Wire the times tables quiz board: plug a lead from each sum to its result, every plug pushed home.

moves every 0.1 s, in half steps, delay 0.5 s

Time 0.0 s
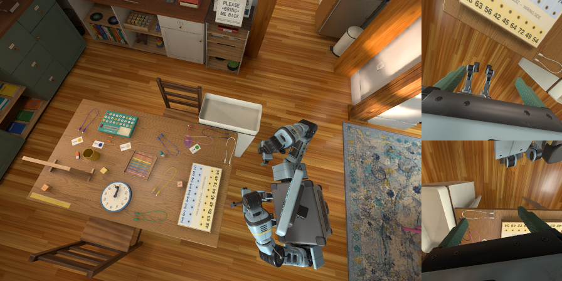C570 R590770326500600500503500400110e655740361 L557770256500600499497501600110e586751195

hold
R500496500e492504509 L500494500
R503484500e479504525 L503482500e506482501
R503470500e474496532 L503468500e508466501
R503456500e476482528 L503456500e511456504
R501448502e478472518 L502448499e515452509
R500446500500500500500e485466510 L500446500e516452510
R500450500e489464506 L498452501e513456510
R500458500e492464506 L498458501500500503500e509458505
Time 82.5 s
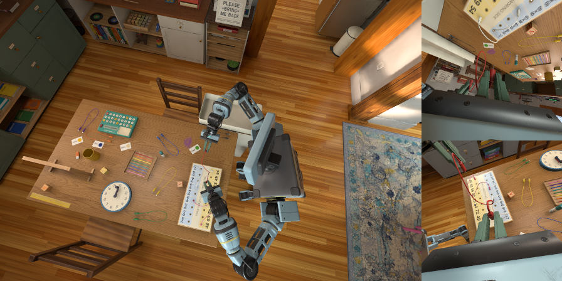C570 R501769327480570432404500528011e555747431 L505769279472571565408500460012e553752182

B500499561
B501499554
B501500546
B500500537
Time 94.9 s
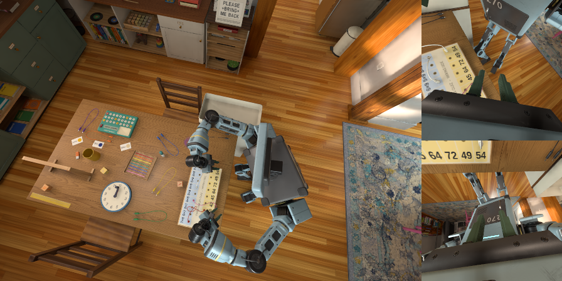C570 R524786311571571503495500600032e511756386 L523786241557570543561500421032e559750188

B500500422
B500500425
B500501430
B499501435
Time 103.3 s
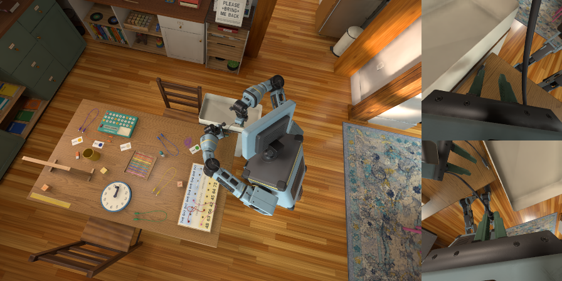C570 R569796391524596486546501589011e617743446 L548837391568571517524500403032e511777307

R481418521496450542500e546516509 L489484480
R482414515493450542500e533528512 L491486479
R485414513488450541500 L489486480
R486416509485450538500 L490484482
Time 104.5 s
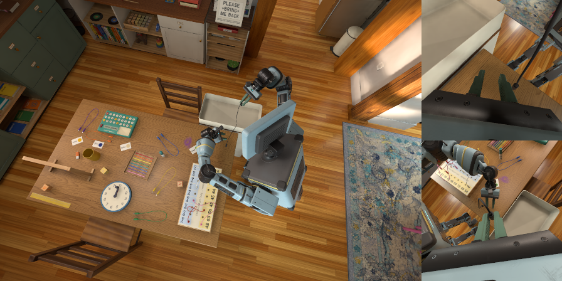C570 R558743404451579462440501580011e637751450 L541828379568571517524500403032e504769296

R502456499486480511500 L495492491
R502456499489484509500 L495492491
R500458500494488505500 L495494491
R499458498497494503500 L495494491
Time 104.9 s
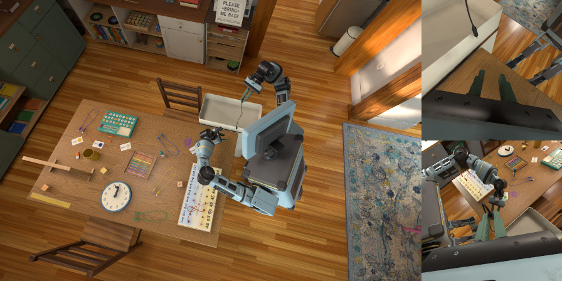C570 R557734404451569447427500568011e635752451 L540826377568571517524500403032e503767292

R500458500498498501500 L496494493
R500460500 L498494494
R500476500
L499500498
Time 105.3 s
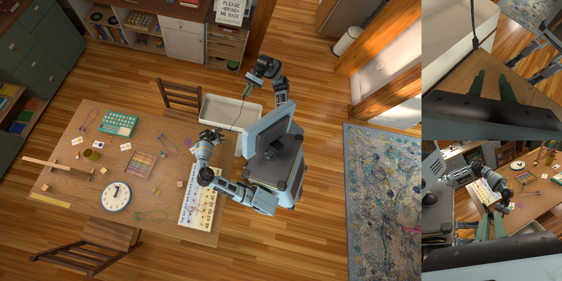C570 R557723404455559432417500555011e632750450 L539824374568571517524500403032e502766290

hold
hold
hold
hold
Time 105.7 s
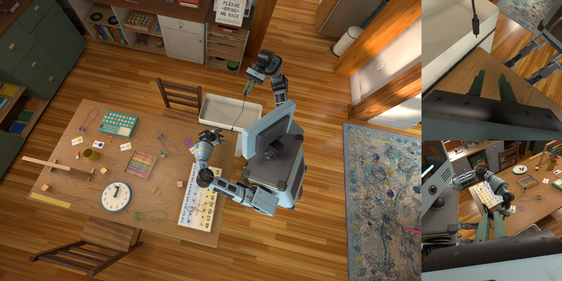C570 R557715404456558431416500553011e627746449 L538823373568571517524500403032e501765289

hold
hold
hold
hold
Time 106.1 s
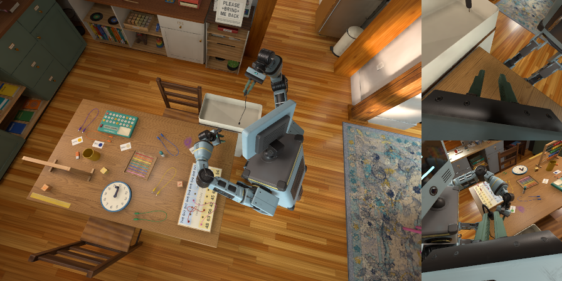C570 R557715404456558431416500554011e626745448 L538823373568571517524500403032e501765288

hold
hold
R461508462
R423518423e449488488
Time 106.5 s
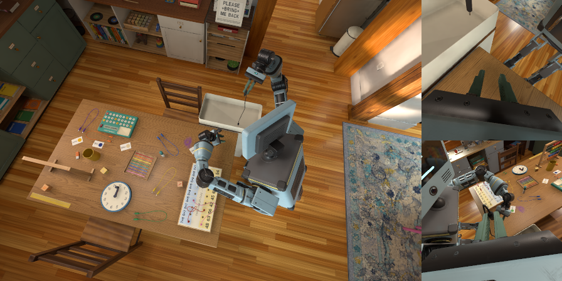C570 R557715404456558431416500554011e626745448 L538823373568571517524500403032e501765288

R403522404e435482481 L499500498
R405520407e431482476
R408520410e426482470
R408520410e424482464
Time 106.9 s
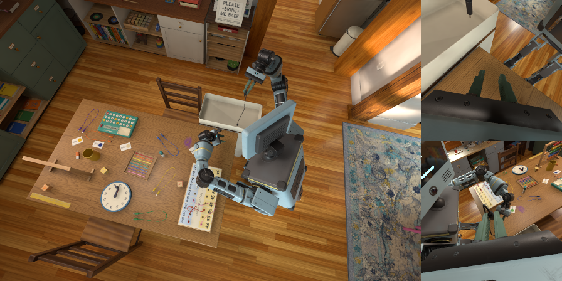C570 R557715403456557431416500554011e626745448 L538823373568571517524500403032e501765288

R406520409
R406520409
R406520409
R406520409
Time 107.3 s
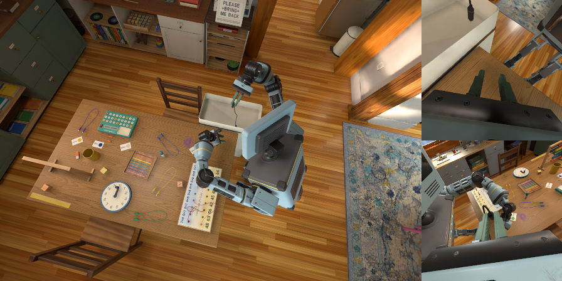C570 R537719383457558431415500553011e613742444 L538823373568571517524500403032e501765288

R406520409
R411522415e429488426
R438536447500498500500e456504456
R472552485502494499500
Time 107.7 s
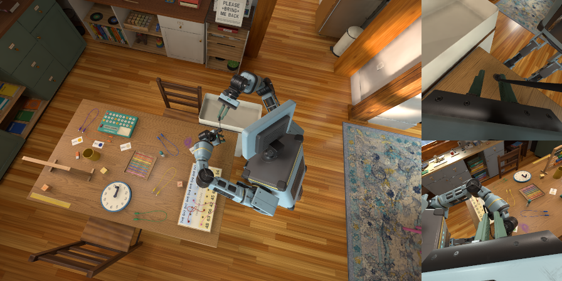C570 R518724363457558431415500553011e596739435 L538823373568571517524500403032e501765288

R500578516503486497500
R516598528505480496500
R532604539507478496500
R550600544507476496500
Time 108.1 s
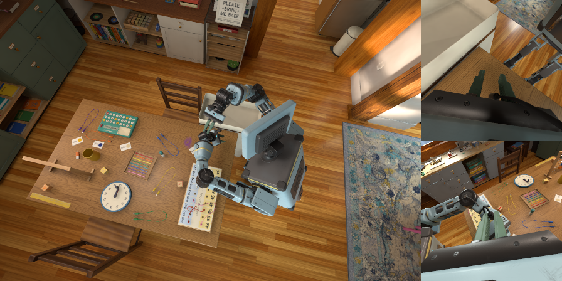C570 R499729344457558431415500553011e580736420 L538823373569571517524500403032e501765288

R568588550507474496500
R580576553507474496500
R587566555507476496500e560538554
R591562557507476496500
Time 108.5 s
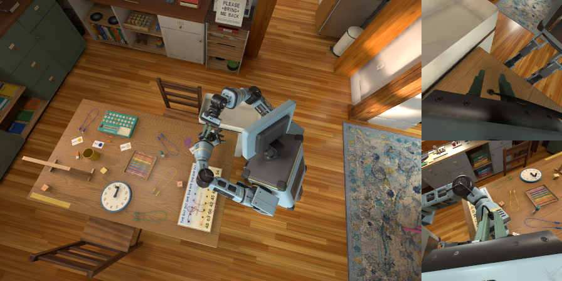C570 R499744346464560429411500545011e577745423 L538823373568571517524500403032e501765288

R593562556509476498500
R590566555509476498500
R586570554506480498500
R582574552506484498500
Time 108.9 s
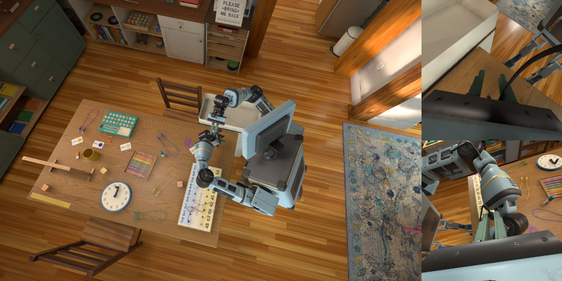C570 R515765358480565427403500526011e585758434 L538823373568571517524500403032e501765288

R576578548e584534529
R572580547e590530524
R570582544e593530519
R564580540e587526511
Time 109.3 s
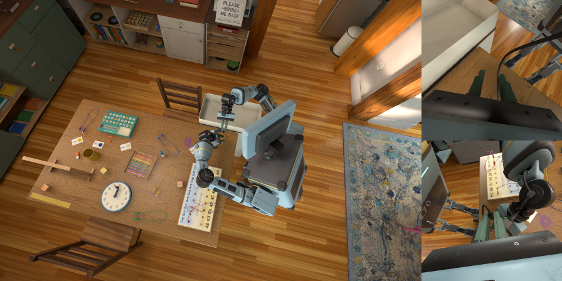C570 R534779371493569428400500509011e599767444 L538823373568571517524500403032e501765288

R551568533e569518505
R536550525
R519528513
R505510503
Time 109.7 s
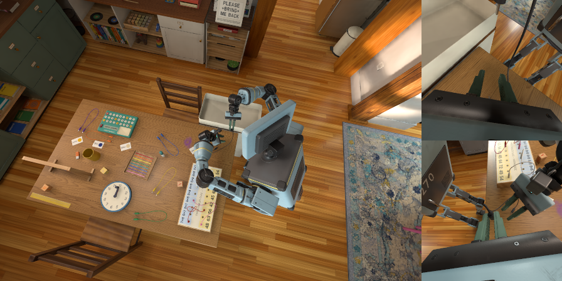C570 R548793380497571429400500504011e617775451 L538823373568571517524500403032e501765288

hold
hold
R500498500
hold
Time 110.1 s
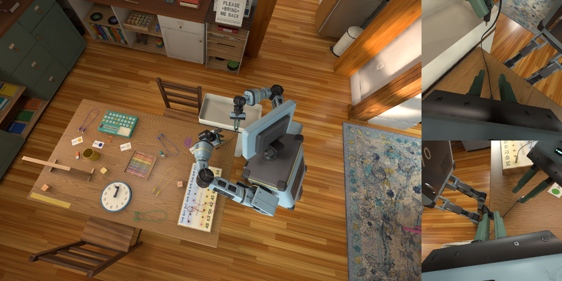C570 R560809388497571429400500504011e633779453 L538823373568571517524500403032e501765288

hold
R496502501 L497516487500498500500
R491504502 L492532478500494500500
R488504502 L492528484502478499500
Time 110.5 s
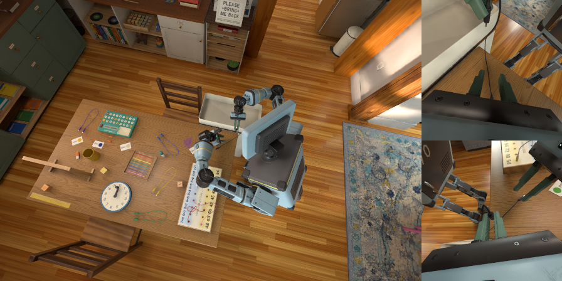C570 R560809388497571430400500504011e634779453 L538823373568571517524500403032e501765288

R490504503 L495514497500462500500
R490504503 L497504505500450500500
R487506503 L495502509500442500500
R484506503 L491502508500436500500
R483506504 L491504508500434500500
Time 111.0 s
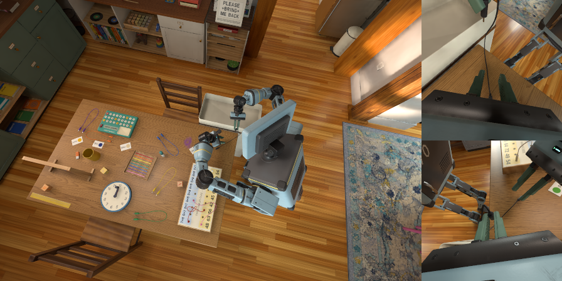C570 R559809388497571429400500504011e633779453 L538826370568571518526500403032e500766286

R484508506 L492504506502434499500
R482508507 L494502508502434499500
R479508507 L492500506502434499500
R477510506 L488500505500434500500e590390584
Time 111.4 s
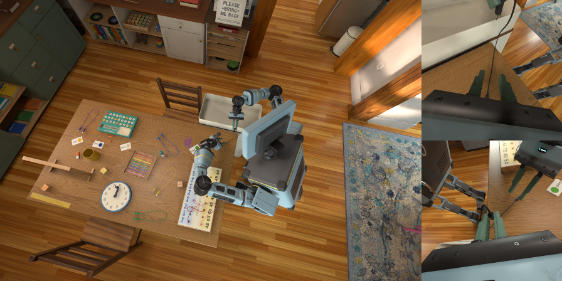C570 R557810388497571429400500504011e631780453 L536828371558571540558500418032e498762276

R475510508 L484502503500432500500e584424576
R474510506 L483504501500432500500e570452566
R474510506 L484504500500432500500e554476556
R474512506 L486506496500432500500e540494548
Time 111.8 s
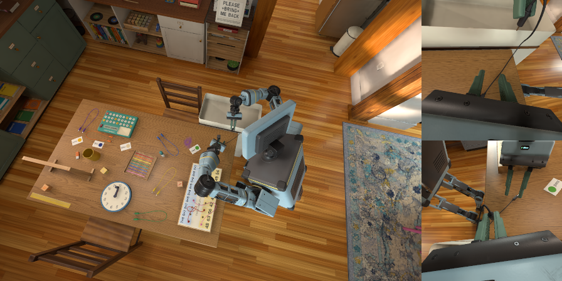C570 R553812389497571429400500504011e628781452 L535829372532571563589499455032e503743278

R474510506 L486506493500432500500e523508541
R474510506 L486504493500432500500e508522535
R475510508 L488504492500432500500e494538531
R477510506 L490506490500434500500e483554527
